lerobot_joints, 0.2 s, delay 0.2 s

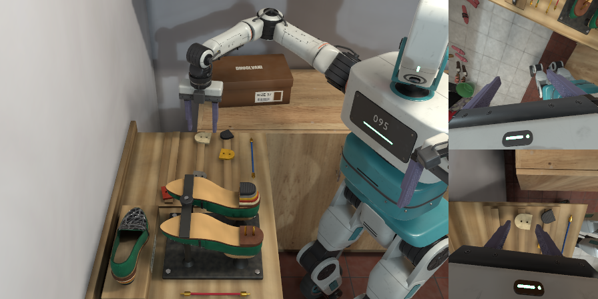R joints 127 80 -125 101 -83 90 146, 404 -464 950, 0 0 -100, -80 60 0, 69. L joints -5 133 39 102 -40 104 -144, 322 300 1220, 0 0 -100, 0 -100 0, 128. Torso joints 346. Camera 908 566 1857, -37 -65 -66, -87 49 0
{"right_j1.pos": 127.4, "right_j2.pos": 79.7, "right_j3.pos": -125.4, "right_j4.pos": 100.7, "right_j5.pos": -83.5, "right_j6.pos": 90.3, "right_j7.pos": 146.0, "right_grip.pos": 54, "left_j1.pos": -4.8, "left_j2.pos": 132.7, "left_j3.pos": 39.4, "left_j4.pos": 102.0, "left_j5.pos": -39.8, "left_j6.pos": 104.4, "left_j7.pos": -143.6, "left_grip.pos": 100, "t1.pos": 346.5}

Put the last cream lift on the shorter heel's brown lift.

{"right_j1.pos": 126.6, "right_j2.pos": 80.1, "right_j3.pos": -125.7, "right_j4.pos": 100.4, "right_j5.pos": -84.1, "right_j6.pos": 89.5, "right_j7.pos": 145.3, "right_grip.pos": 54, "left_j1.pos": -4.9, "left_j2.pos": 132.7, "left_j3.pos": 39.4, "left_j4.pos": 102.0, "left_j5.pos": -39.8, "left_j6.pos": 104.4, "left_j7.pos": -143.6, "left_grip.pos": 100, "t1.pos": 346.5}
